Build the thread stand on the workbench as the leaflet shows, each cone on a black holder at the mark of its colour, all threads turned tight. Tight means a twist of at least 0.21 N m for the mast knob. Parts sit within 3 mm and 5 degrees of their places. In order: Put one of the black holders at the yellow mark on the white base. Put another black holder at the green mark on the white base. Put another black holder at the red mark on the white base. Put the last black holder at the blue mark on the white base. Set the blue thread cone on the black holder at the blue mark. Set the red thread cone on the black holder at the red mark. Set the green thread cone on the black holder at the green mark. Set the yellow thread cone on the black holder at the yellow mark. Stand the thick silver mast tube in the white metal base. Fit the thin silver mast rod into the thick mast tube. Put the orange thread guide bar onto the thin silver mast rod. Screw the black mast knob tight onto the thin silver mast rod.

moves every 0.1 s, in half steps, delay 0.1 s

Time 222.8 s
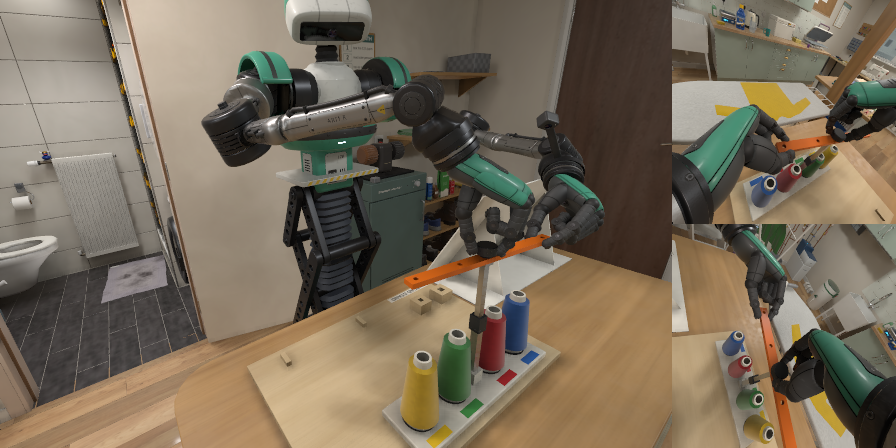C520 R551550349498600501590502457011t514528624i515564625m506544568r490540561l479540554e456513398 L580554364424557468462501592004t516466624i516439626m507455563r490457556l478458551e596525486

R504500501500604500500t504525492i504476491m500500497r500501497l500501498
R504498501500606500500t505528490i505473489m500500497l500501498
R504500501499606502500t505531488i505470487m500501498r500501498 Lt501484495
R502500499499608504500t507533486i506468485m500501498l500501499e585490515
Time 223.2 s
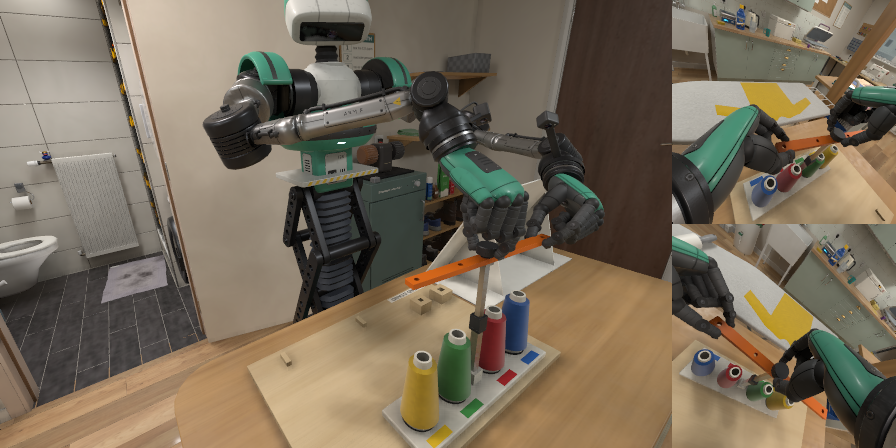C520 R552550349500600501536501407011t514528624i515564625m506544564r490541558l478541552e464514398 L580554364424557468462501592004t516466624i516439626m507455563r490457556l478458551e596526486

R502500499499608504500t506533486m500501499r499501499e598478520
R502500499499606504500i506469486 Lt501483494
R502498501499600504500r500501499
R502498501501590502500
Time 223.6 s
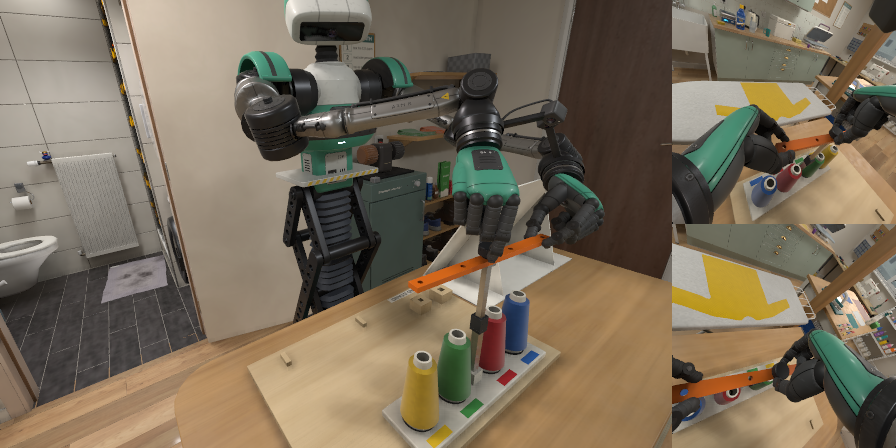C520 R552550349500600500470500405011t514529624i515564625m506545563r490542557l478542551e479511402 L580554364424557468462501592005t516467624i516439626m507455563r490457556l478458551e596525486

R499500502501560502500
hold
hold
Rt509532487
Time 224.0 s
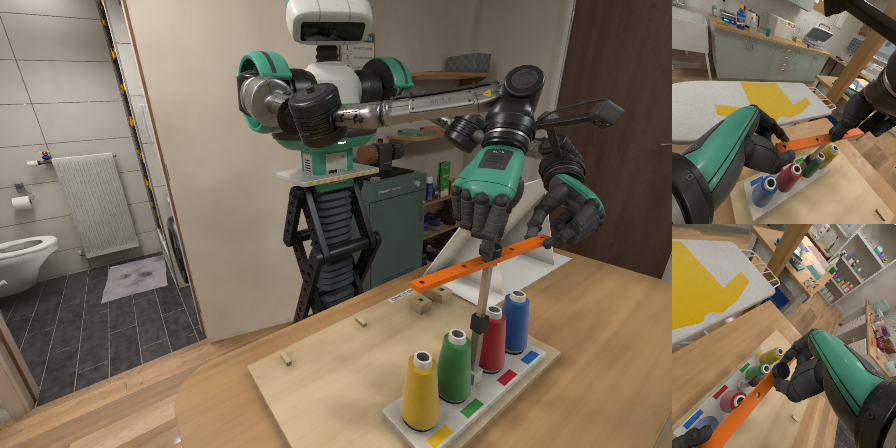C520 R552550349499600501432500427011t513529624i515564625m506545563r490543556l478542551e495507409 L581554364424557468462501592005t516467624i516439626m507455563r490457556l478458551e596525486

hold
hold
hold
Rt504519494i503482494
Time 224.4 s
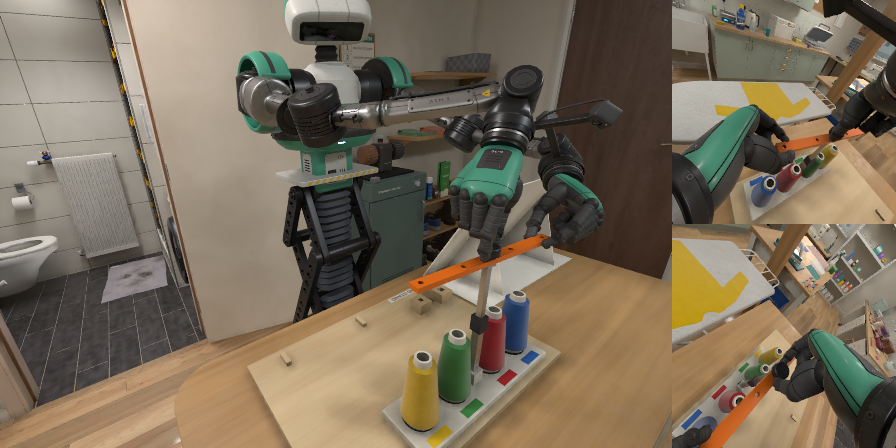C520 R552550349499600501432500427011t514529624i515564625m506545563r490543556l478542551e495507409 L580554364424557468462501592005t516467624i516439626m507455563r490457556l478458551e596525486

Rt500502500i500498500
Rt500499500i500501500
R499500502500498500500t500499500i500501500
R499500502500488500500t501499500i500501500
R500500500500472500500t501498500i500502500
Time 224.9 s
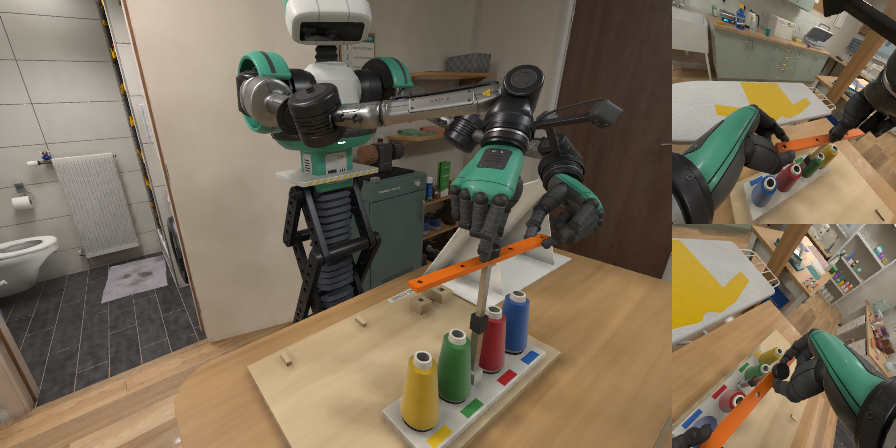C520 R552550349499600501433500425015t513526624i515567626m506545563r490543556l478542551e493508408 L580554364424557468462501592005t516467624i516439626m507455563r490457556l478458551e596526486

R500500500500440500500t501493499i500506499m500499504r500498502l500499501e429516462
R498498501501412498500t501494500i500506499m500498507r500499504l500499503
R495498503501398498500t501497500i500503500m500498507l501497504
R497498503501394498500m500500506r500499506l501499505
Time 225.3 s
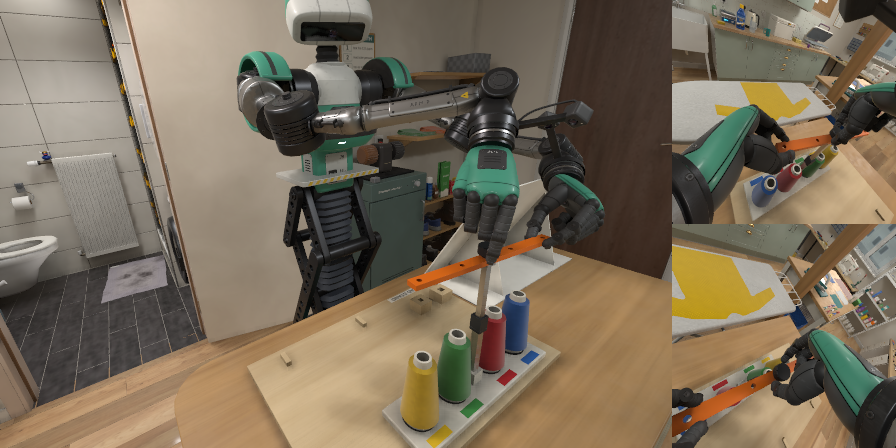C520 R552550349499600500476500403022t515521624i515573625m506543568r490541559l478541553e475512400 L580554364424557468462501592005t516467624i516439626m507455563r490457556l478458551e596526486

R499498504502394499500m500501504e406504479
R499498504502394499500m500501503r500499505l500500503
R499498502501394496500r500500502
R498498499501394496500r500500502l500500502
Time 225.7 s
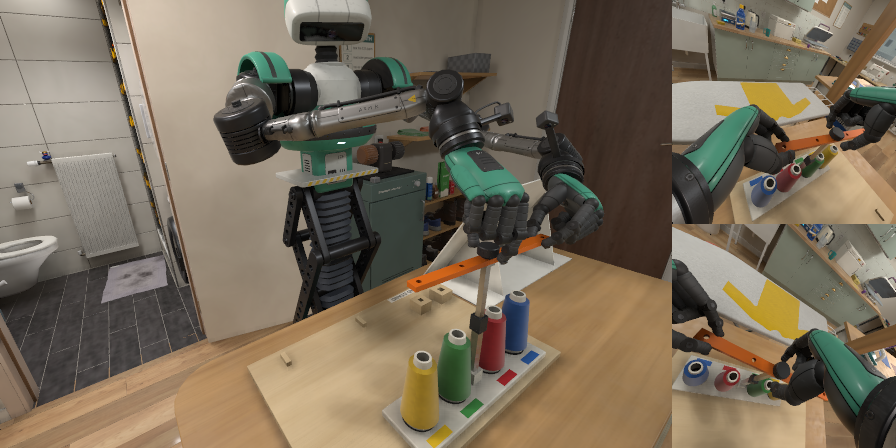C520 R552550349498600501550502414022t515521624i515573626m506544573r490540565l479539558e459512398 L580554364424557468462501592005t516467624i516439626m507455563r490457556l478458551e596526486

R499498498501396496500
R499496496501398496500
R501498496501400498500
R501498496501404498500
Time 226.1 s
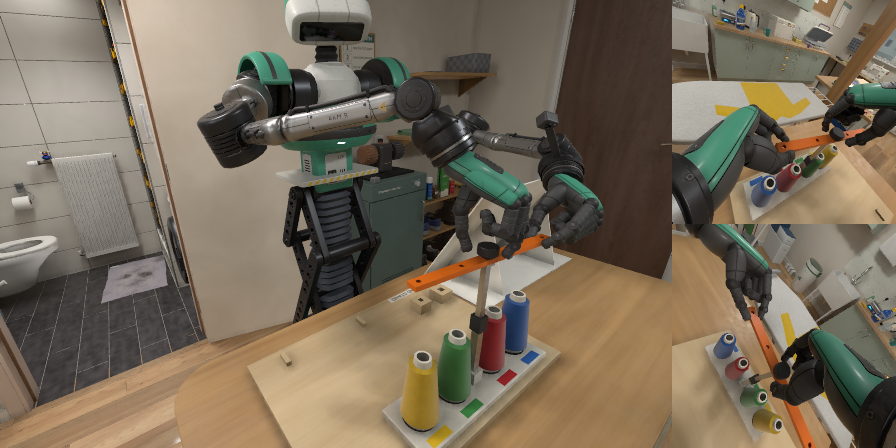C520 R552550349498600501593502463022t515521624i515573626m506544574r490540566l478539559e458513398 L580554364424557468462501592005t516467624i516439626m507455563r490457556l478458551e596526486

R502498501501432496500
hold
R498500501500494500500
hold
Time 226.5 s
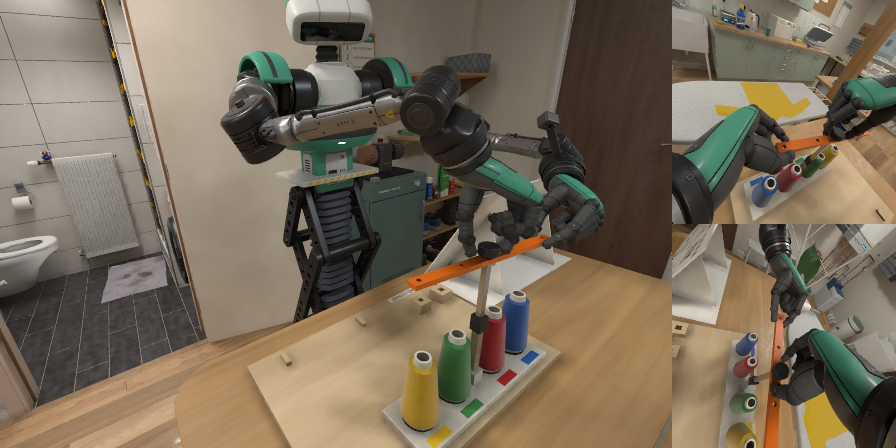C520 R552550349499600501599500511022t515521624i515573626m506544574r490540566l478539559e467511398 L581554364424557468462501592005t516467624i516439626m507455563r490457556l478458551e596526486

hold
hold
hold
R501500498 Lt500483494
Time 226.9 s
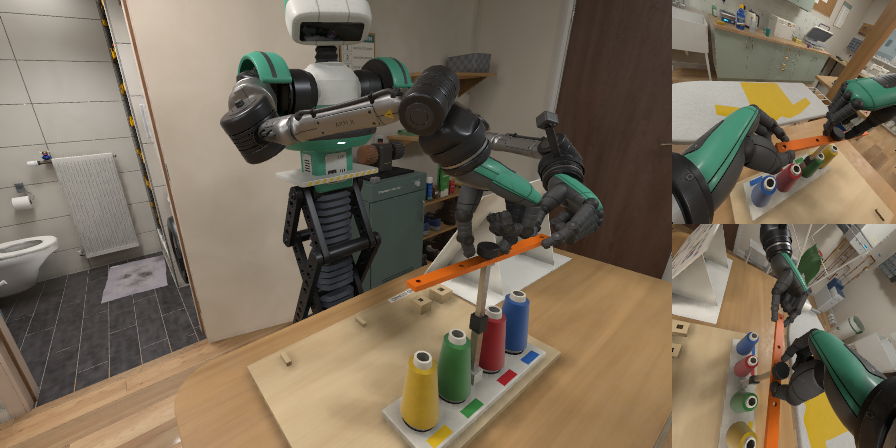C520 R552550349499600501599501511022t515521624i515573626m506544574r490540566l478539559e467511398 L580554364424557468462501592005t516467624i516439626m507455563r490457556l478458551e596526486

hold
hold
R500498500
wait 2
R501498502t500504500i500495500
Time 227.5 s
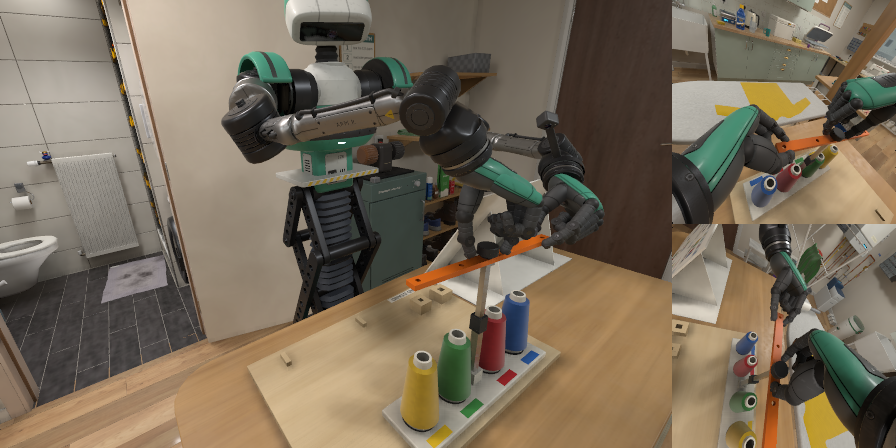C520 R552550349499600501599501511022t515521624i515573626m506544574r490540566l478539559e468511398 L580554364424557468462501592005t516467624i516439626m507455563r490457556l478458551e596526486

Ri500494500
R499498502500502500500t500504500i500494500
Rt500504500i500494500
R499500502500502500500i500494500
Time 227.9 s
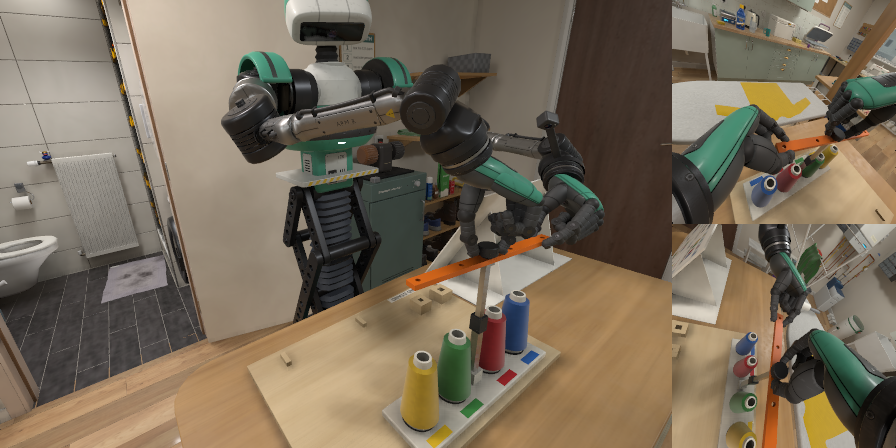C520 R552550349499600501600501510015t515526624i515567626m506544574r490540566l478539559e467511398 L580554364424557468462501592005t516467624i516439626m507455563r490457556l478458551e596526486

Rt500504500i500499499
R500500500500502500500t501511497i502487496m500500499r500500499l500500499
R500500500500504500500t502523493i504475491m500500497r500500497l500500497
R499500502500520500500t503532487i506466485l501500497
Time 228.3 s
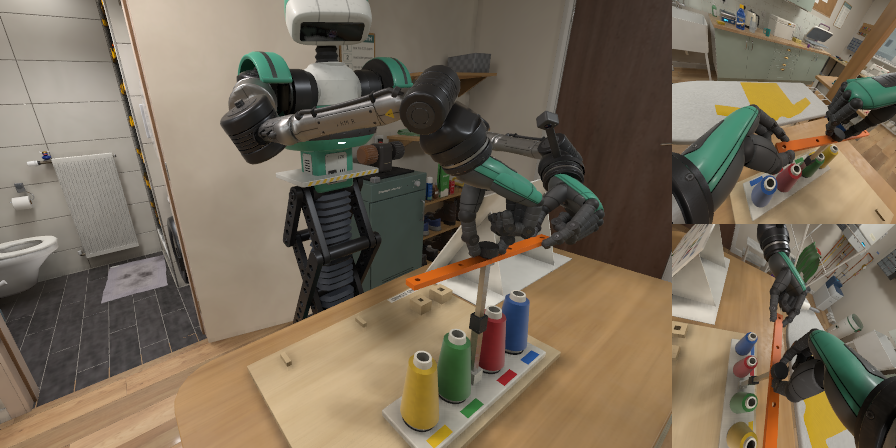C520 R552550349499600501600501508012t515527624i516564625m507544573r490540565l478539558e467511398 L580554364424557468462501592005t515467624i516439626m507455563r490457556l478458551e596526486

R498498501500536500500i506468485m500500497r500500497
R498498501500544500500t505533487i506468485m500500497r500500497l501501498e460500495
R498498501500546500500m500500497r500500497l500500498
R499498502500546500500m500500497r500500497l500500498
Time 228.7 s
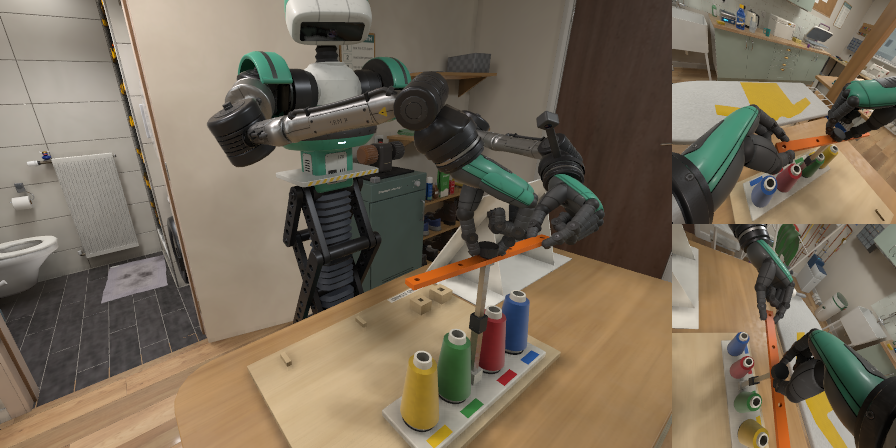C520 R552550349499600501598501479011t513528624i515563625m507544569r490540561l479540555e459512398 L580554364424557468462501593005t515466624i516439626m507455563r490457556l478458551e596525486

R499498502500542500500t507533486m500500497r500500497l500500498
R501498502500526500500
R501498502500510500500m500500497r500501498l500501498
hold
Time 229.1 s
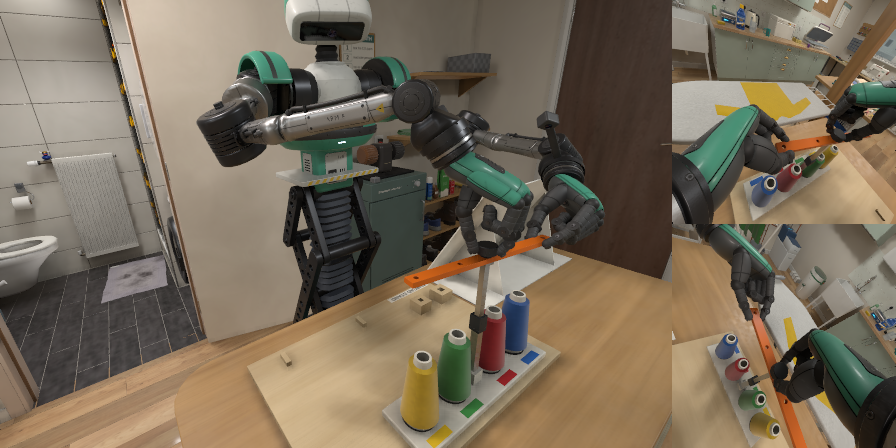C520 R552550349500600501591501460010t512528624i515563625m507544565r491540558l479540553e457512397 L581554364424557468462501592004t515466624i516439626m507455563r490457556l478458551e596525486

hold
R499498502499522502500t509532487m500501498r499501499l500501499
R499498502499544502500
R501498504500554500500
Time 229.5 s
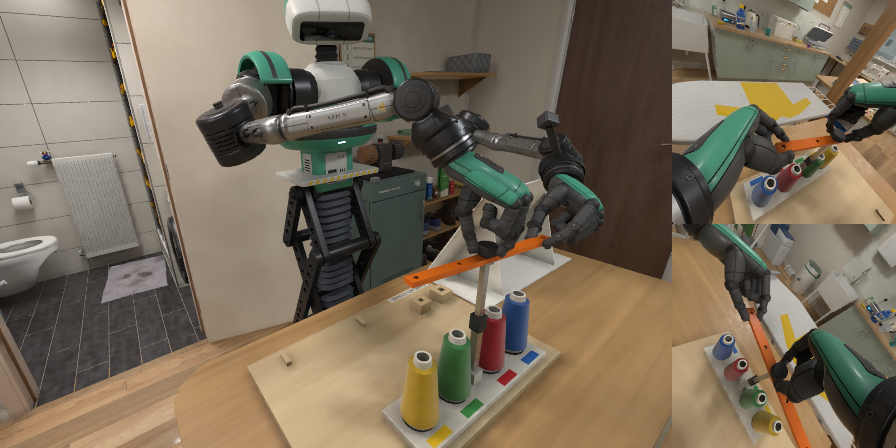C520 R552550349499600501584501446011t512528624i515562625m507545563r490541557l478542551e456512397 L580554364424557468462501592004t515466624i516439626m507455563r490457556l478458551e596525486

R501498504500554500500i506469486r500501499
R501498502499554502500
R501498502499554502500e521492499
R501498502499554502500t513532487r500501499
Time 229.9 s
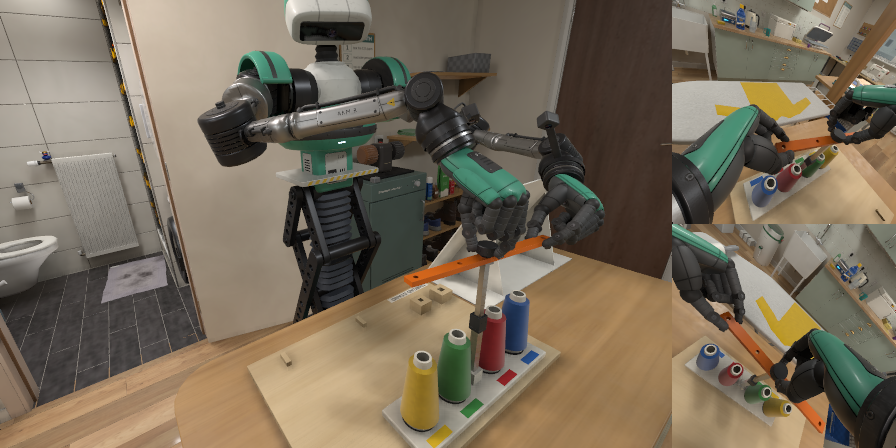C520 R552550349499600501562501421010t509528624i516562625m507545562r490542556l478542551e457512397 L581554364424557468462501592004t515466624i516439626m507455563r490457556l478458551e596525486

R501498502500552500500
R501498502500534500500t516533486i505470486 Lt503483494
R501498502499514502500
hold
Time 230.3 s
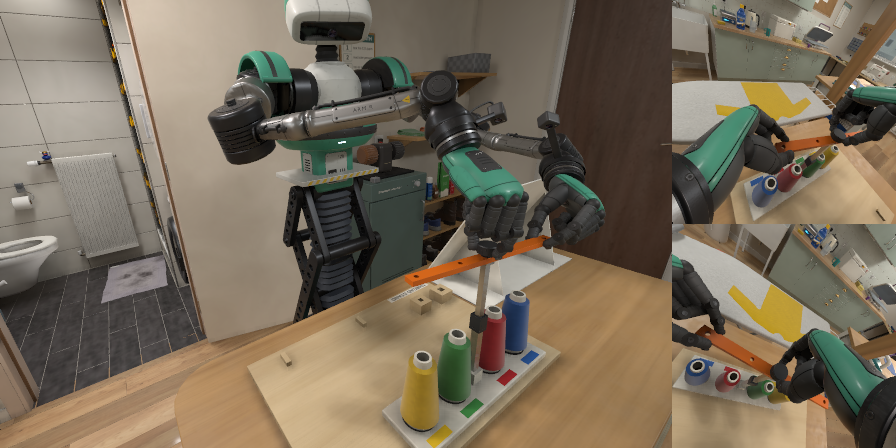C520 R552550349500600500537500407010t508529623i516562625m507545562r490543556l478542551e462512398 L581554364424557468462501592004t515466624i516439626m507455563r490457556l478458551e596525486

Rt517533486
R501498502500504500500
R501498502502520501500
R501498502502532501500t518533486i505471487
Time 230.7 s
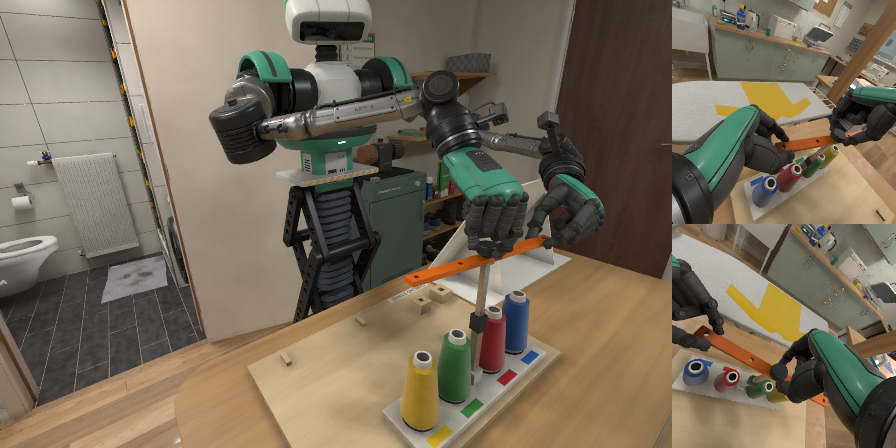C520 R552550349499600500535500406010t509528624i516562625m507545562r490543556l478542551e462511398 L581554364424557468462501592004t515466624i516439626m507455563r490457556l478458551e596525486

R503498503500526500500
Rt519534485
hold
hold
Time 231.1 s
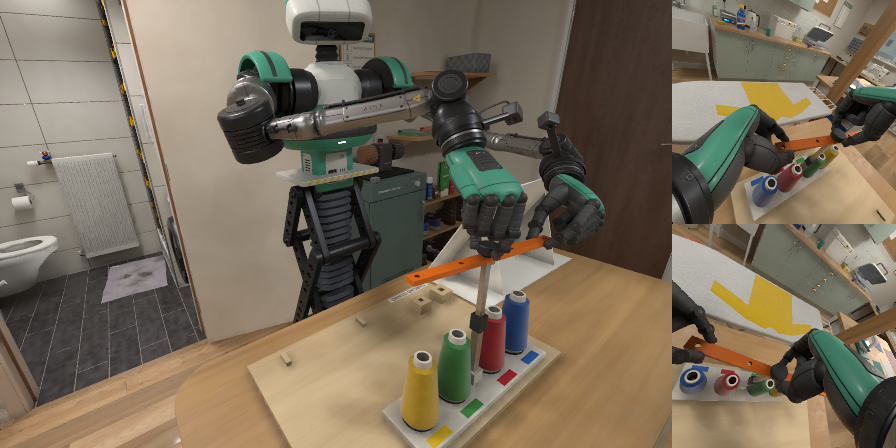C520 R552550349500600500521500402010t510528624i515562625m507545562r490543556l478542551e465512398 L581554364425557468462501592004t515466624i516439626m507455563r490457556l478458551e596525486

Rt510518495i502485495
Rt493497500i500501500
Rt490486504
Rt492486502i499507501
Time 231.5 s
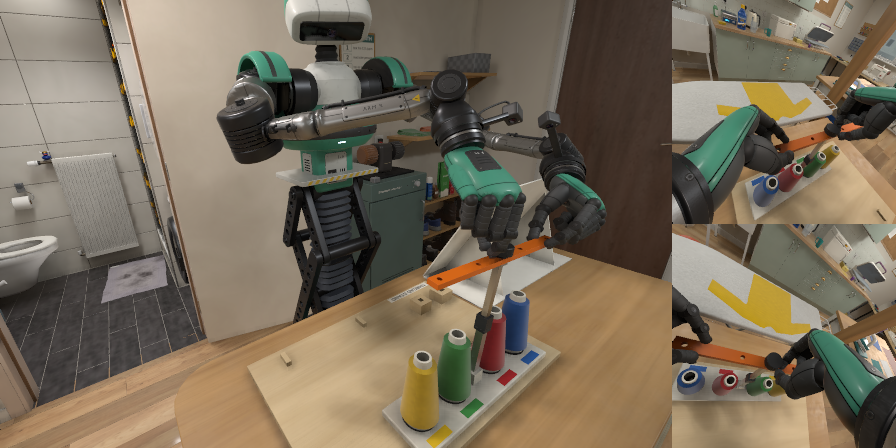C520 R551550349499600500520500402006t512532623i515563625m507545562r490543556l478542551e465511398 L581554364425557468462501592005t515467624i515439626m507455563r490457556l478458551e596525486

Rt497492501i500502500
Rt498495500i500502500
Rt501493500i500508500m500499504r500499504l501498502
Rt504495501i501509500m500499506l501497503
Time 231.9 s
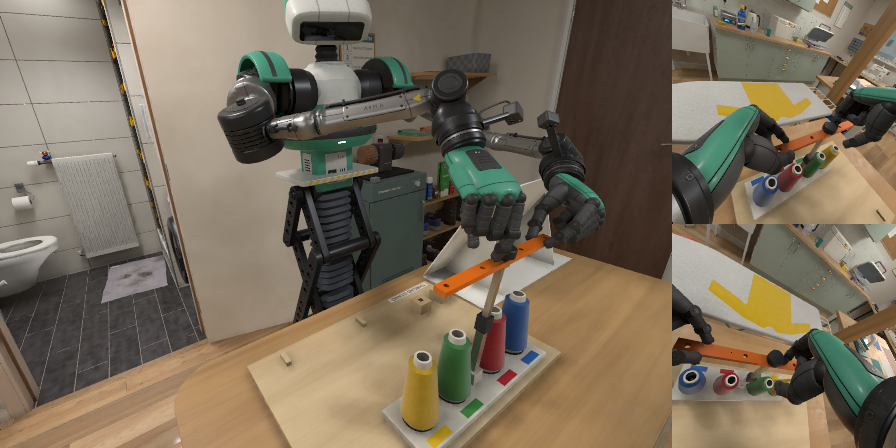C520 R551550349499600500520500402018t510523624i515567625m507545563r490542557l478541552e465512398 L581554364425557468462501592005t515467624i515439626m507455563r490457556l478458551e596525486

Ri501508500m499500507r500498507l500498505
Rt503500500i501505500m499500506
Rt502501500m500500505r500500503l500499503
Ri500498500m500499504r500500502l501500502
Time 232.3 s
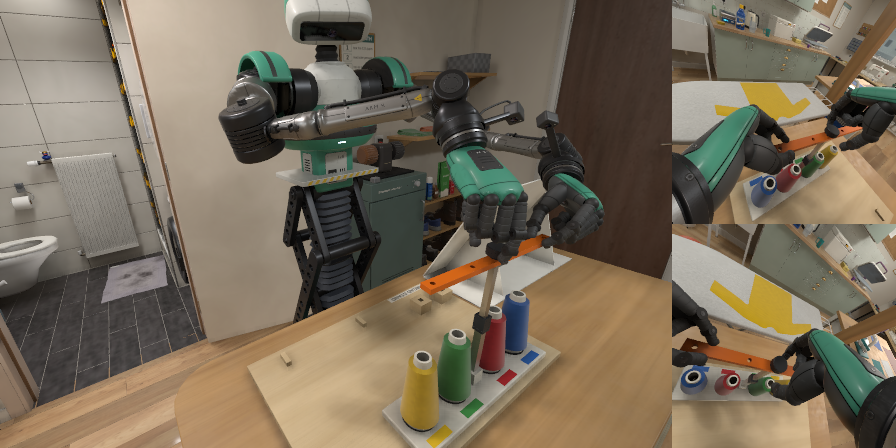C520 R552550349500600500521500402024t514521624i515576625m506544572r490541563l478539557e466512398 L580554364424557468462501592005t515467624i516439626m507455563r490457556l478458551e596525486

Rr500500502l501500502
Ri500497500m500500501
Rr500500502l500500501
Rl500500501
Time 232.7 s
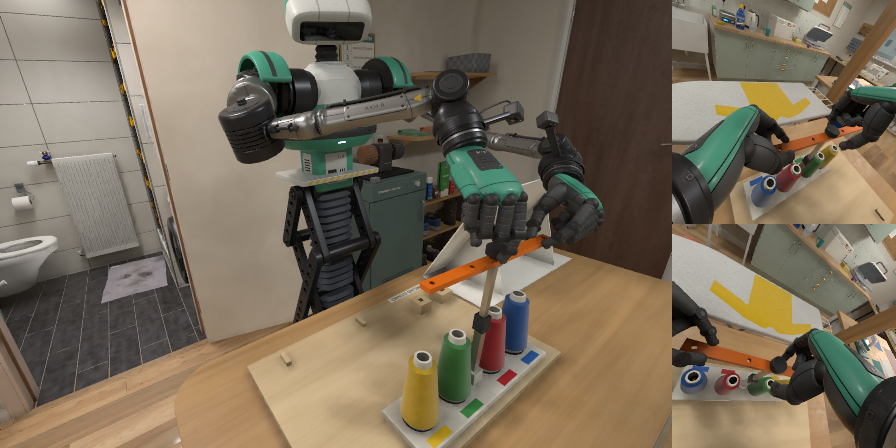C520 R552550349500600500521500402022t514521624i516573625m506543574r490541565l479539558e466512398 L580554364424557468462501593005t515467624i516439626m507455563r490457556l478458551e596525486

hold
R498500501
hold
hold
Lt504483494
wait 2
L496498507502494501500
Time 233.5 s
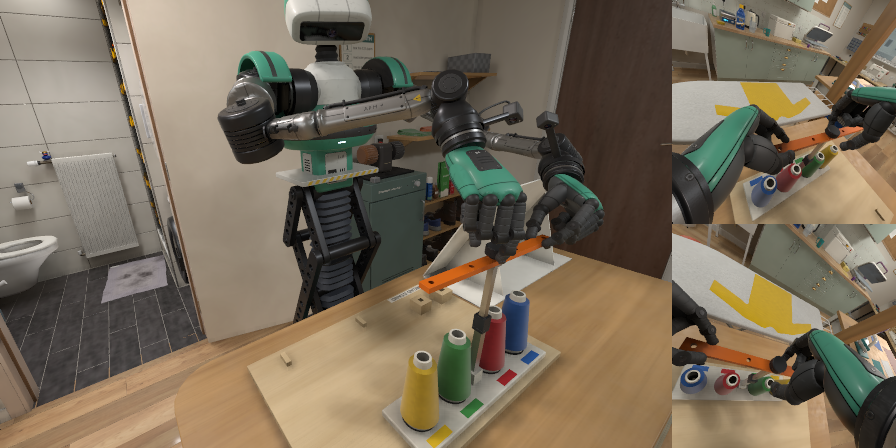C520 R552550349499600500521501402022t514521624i515573625m506544574r490541566l479539559e465512398 L580554364424557468462501593005t516467624i516439626m507455563r490457556l478458551e596525486

Ri499499500 L488496513502488501500e527496532
R499498502 L485496519500484500500
L485498519500486500500
L488498513500492500500
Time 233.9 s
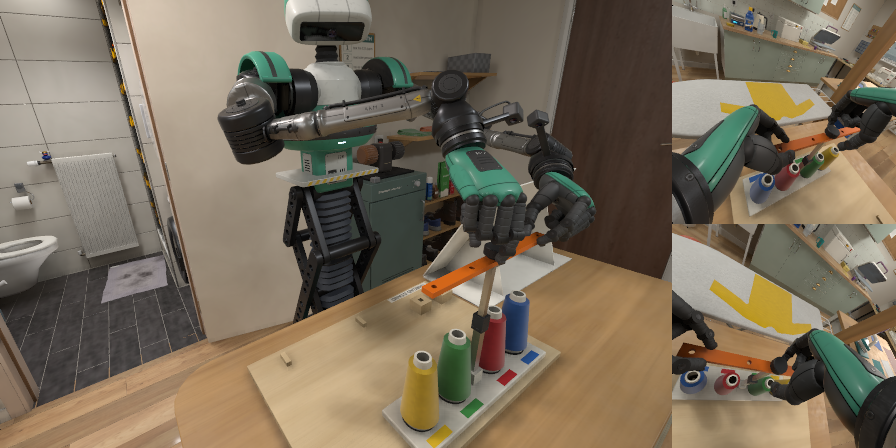C520 R552550349499600500521501402022t514521624i515573625m506543574r490541566l479539559e465512398 L579553366427557463455501589005t516467624i516439626m507455563r490457556l478458551e600525491

hold
hold
hold
hold
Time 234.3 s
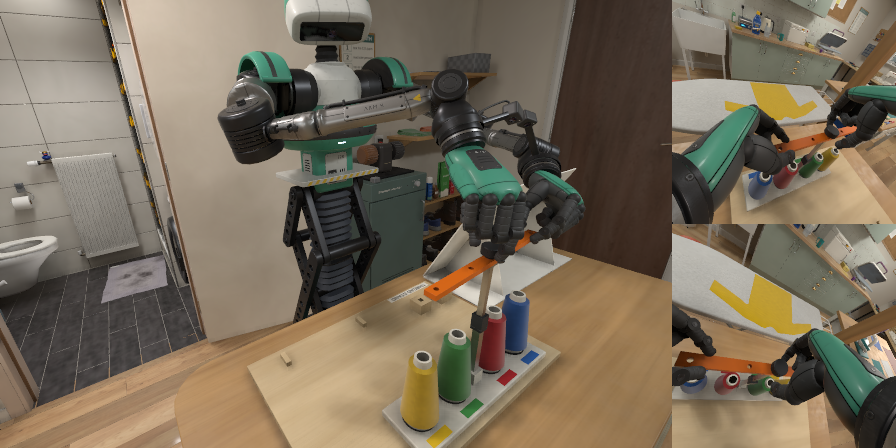C520 R552550349500600500521501402022t514521624i515573625m506543574r490541566l479539559e465512398 L577553367428557460452501588005t516467624i516439626m507455563r490457556l478458551e602524493

hold
L499500502500504500500
L498500499499506502500
hold
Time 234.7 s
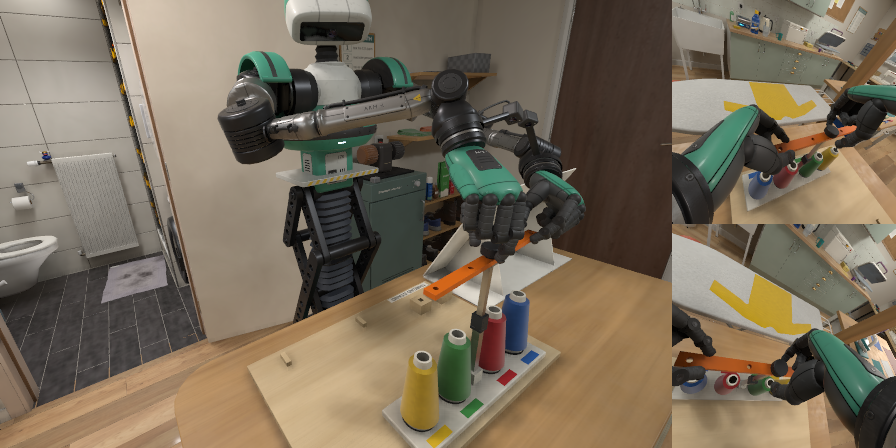C520 R552550349499600500521500402022t514521624i515573625m506543574r490541566l479539559e465512398 L577553368427557462454501589005t516467624i516439626m507455563r490457556l478458551e601525493

L498500499500502500500
hold
hold
hold
R500480500t500497500i500503500 Lt502487496i502513495
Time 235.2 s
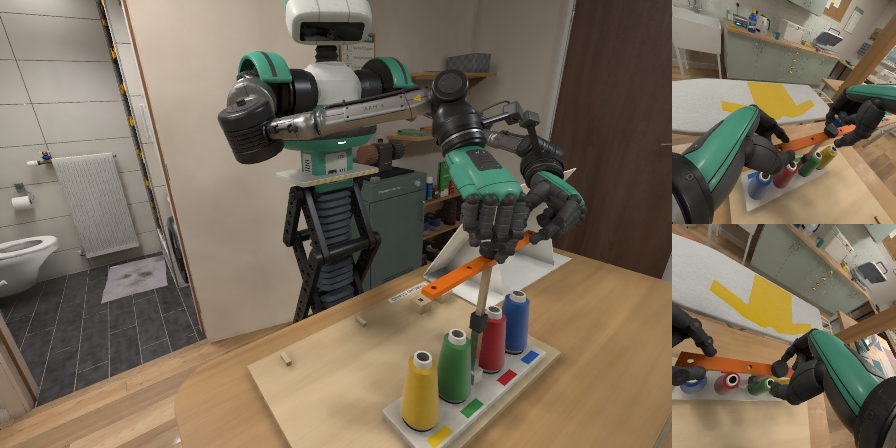C520 R552550349499600500521501402022t515521624i515573625m506543574r490541566l479539559e465512398 L577553367427557462455501589005t516467624i516439626m507455563r490457556l478458551e601525492

R498462501t500492500i500508500 Lt501496499i501505499
R490452506e491476494 Lt500501500i500499500
R479456509501502496500 L499498502t500501500i500499500
R468466510505502483500 Lt500501500i499498500
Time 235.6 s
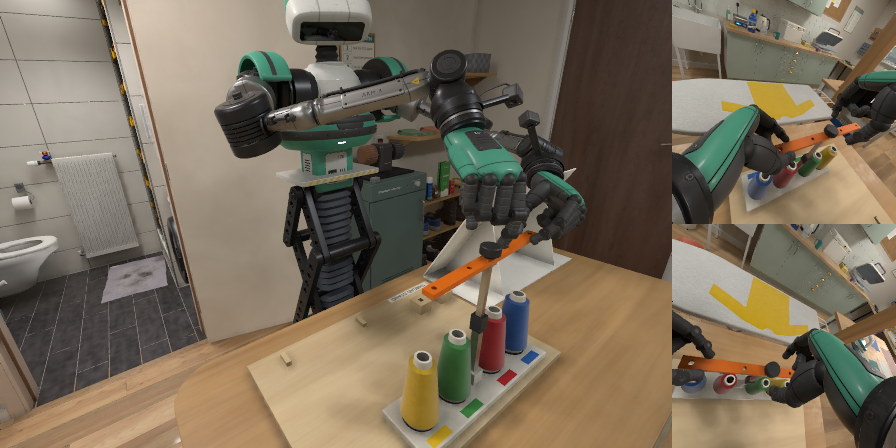C520 R550542350500600500521500402033t514514624i515580625m506544574r490541566l479539559e465509397 L577553367427557462455501589007t516469625i516437626m507455563r490457556l478458551e601525492

R459482514506504471500 L499498502t500502500i499498500
R448488517507504465500 L509488505t500505500i499494500m500500502r500501501l500501501
R441490519507504465500 L520474511t500510500i500490500r500501502l500500503
R439490521510506463500 L528462520t500514500i500487500m500501507r500502506l500501504
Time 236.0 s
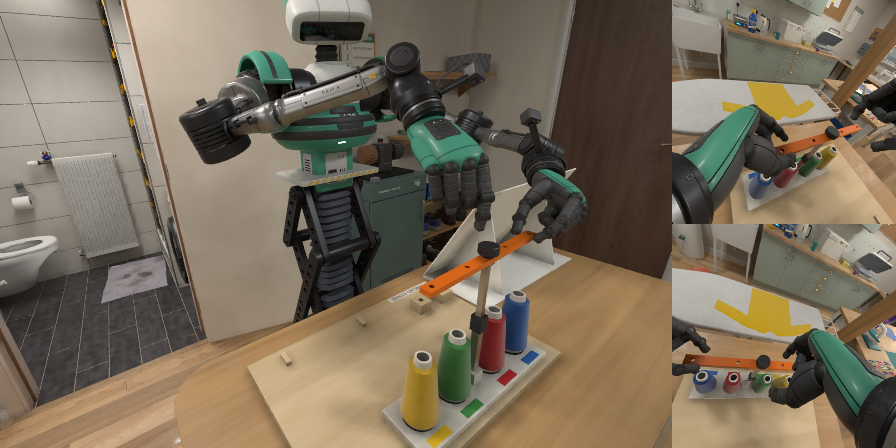C520 R541538354524597503518499402034t514513624i515580625m506544574r490541566l479539559e444512398 L579551368427557462455501589016t516474625i515431626m507455564r490458557l478459552e602524494

R440492523510506463500 L528458528500498500500t500513500i500489500m500500506r500501504l501502506
R441492526507504465500 L518456542502490499500m500500506r500502504
R440494523507504465500 L502456554503482497500m500501505r500500505l500500502
R440494523510504463500 L487452571505476495500l500500502
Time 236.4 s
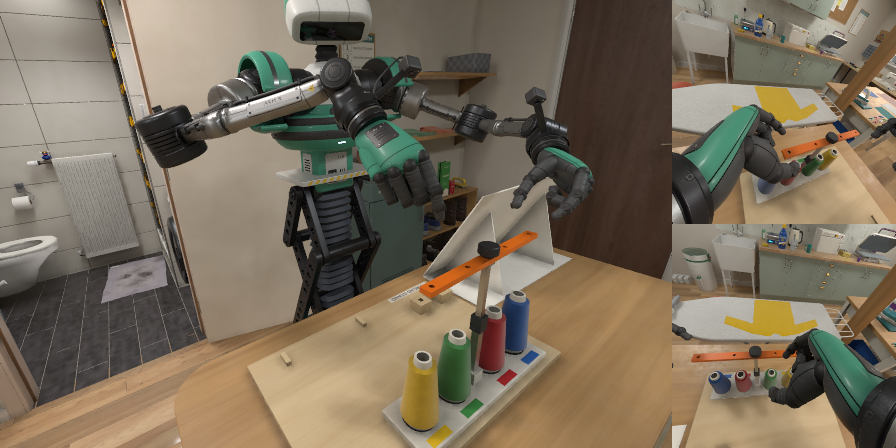C520 R529536359549587506514499401034t514513624i515580625m506544574r490541566l479539559e422512405 L583542377431559458448500586034t515487625i515420626m507456572r490460563l478460558e609519503

R440494523510504463500 L478448581505472495500r500500502
R447494521506504469500 L476446583503470495500r500500501
R458496518505502474500 L477452577503472495500r500500501l501501501
R479498509504500485500 L483464557505478497500
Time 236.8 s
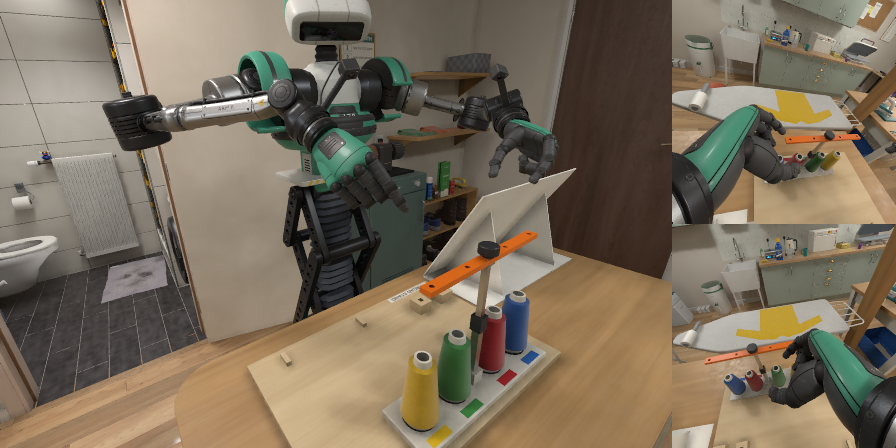C520 R519535364568573507511499401034t514513624i515580625m506544574r490541566l479539559e404504415 L579531393443562446432501573034t515487625i515420626m507457574r490460566l478461559e615515518

R493500502 L490476539504486499500
L495488517502494499500
hold
hold
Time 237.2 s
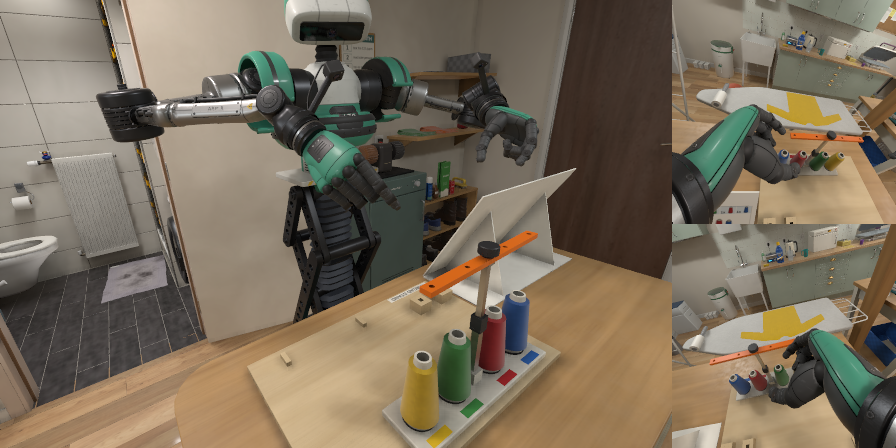C520 R518535364570571508511500401034t514513624i515580625m506544574r490541566l479539559e403503417 L578528398448564443427501568034t515487625i515420626m507457574r490460566l479461560e616514521

L500500500500500500500
hold
hold
L500500500
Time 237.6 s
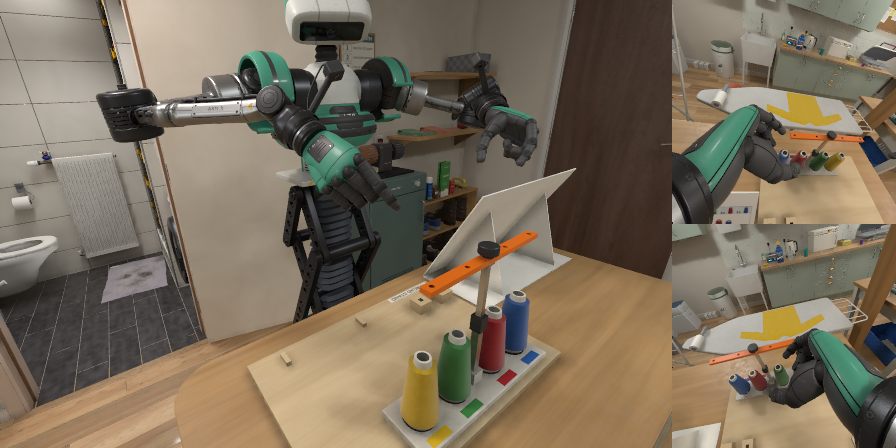C520 R518535364570571508511500401034t514513624i515580625m506544574r490541566l479539559e403503416 L578528398448564443427501568034t515487625i515420626m507457574r490460566l479461560e616514521

hold
hold
hold
hold
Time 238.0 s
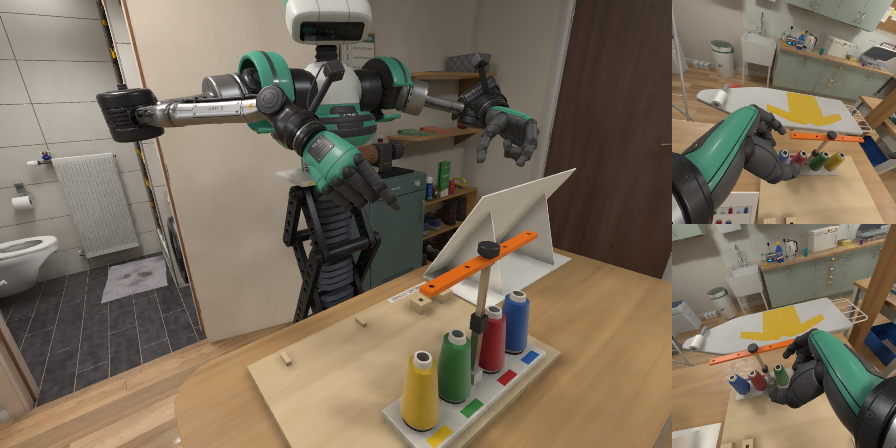C520 R518535364570571508511500401034t514513624i515580625m506544574r490541566l479539559e403503416 L578528398448564443427500568034t515487625i515420626m507457574r490460566l479461560e616514521

hold
hold
hold
hold
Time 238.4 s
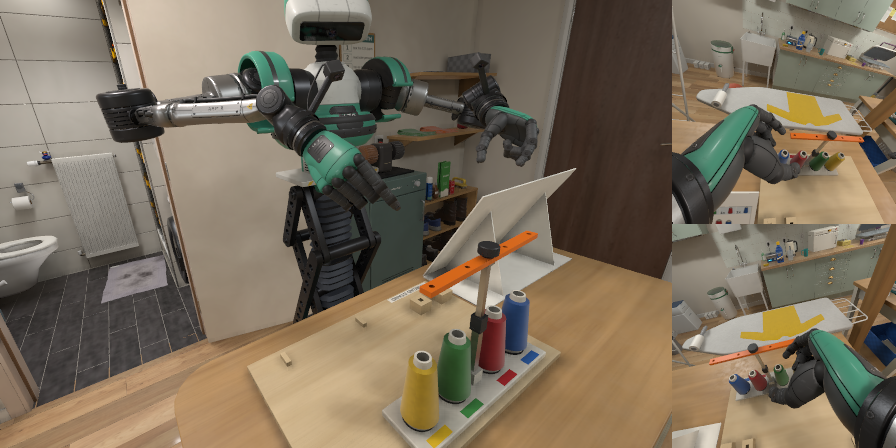C520 R518535364570571508511500401034t514513624i515580625m506544574r490541566l479539559e403503416 L578528398448564443427501568034t515487625i515420626m507457574r490460566l479461560e616514521

done
